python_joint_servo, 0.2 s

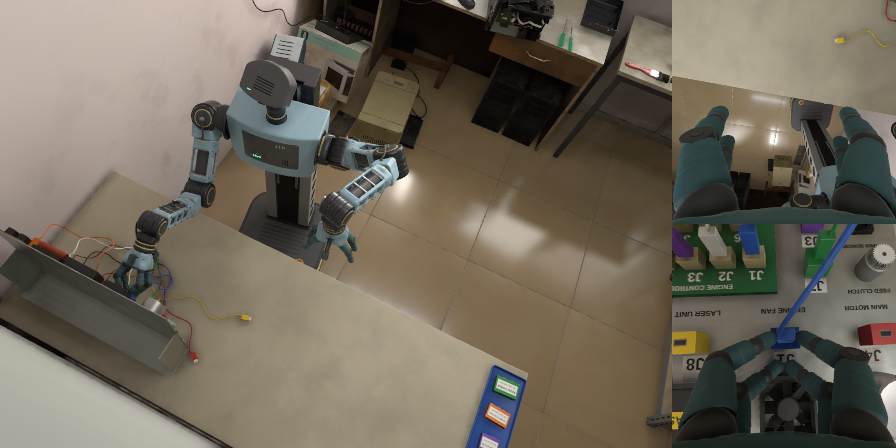R joints 40 -4 3 95 -9 -76 -85, 692 -257 255, 84 -11 -53, 15 99 4, 19, tips 18 -15 128, 19 20 130, -19 8 130, -19 -9 130. L joints 153 40 -129 74 -49 110 -65, 455 300 461, 0 0 -100, 0 -100 0, 112, tips 19 66 131, 19 -66 131, -19 -66 131, -19 66 131. Torso joints 644. Base. Camera 1039 372 1730, -46 -5 -89, -27 96 8
right.servo_j([0.694, -0.069, 0.051, 1.656, -0.162, -1.328, -1.489])
right.gripper.move(0.019)
right.move_thumb(0.018, -0.015, 0.128)
right.move_index(0.019, 0.020, 0.130)
right.move_middle(-0.019, 0.008, 0.130)
right.move_ring(-0.019, -0.009, 0.130)
left.servo_j([2.670, 0.702, -2.257, 1.294, -0.864, 1.913, -1.140])
left.gripper.move(0.112)
left.move_thumb(0.019, 0.066, 0.131)
left.move_index(0.019, -0.066, 0.131)
left.move_middle(-0.019, -0.066, 0.131)
left.move_ring(-0.019, 0.066, 0.131)
torso.move(0.644)
base.move(0.000, 0.000, 0.000)

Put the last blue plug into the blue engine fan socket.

right.servo_j([0.669, -0.072, 0.040, 1.708, -0.172, -1.358, -1.491])
right.gripper.move(0.015)
right.move_index(0.019, 0.016, 0.130)
right.move_middle(-0.019, 0.007, 0.129)
